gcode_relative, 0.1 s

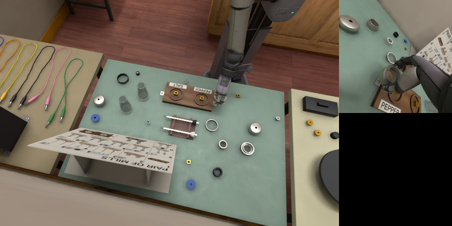R 412 -329 86, 0 0 -100, 88 -47 0, 49, tips 13 8 104, 20 69 105, 5 70 105, -8 30 51. Base. Camera 821 -635 897, -40 7 -91, 13 99 2

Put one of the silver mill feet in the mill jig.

G91 G1 X-6.2 Y-15.0 Z-1.5 A0.0 B0.1 C-0.2 S34.8
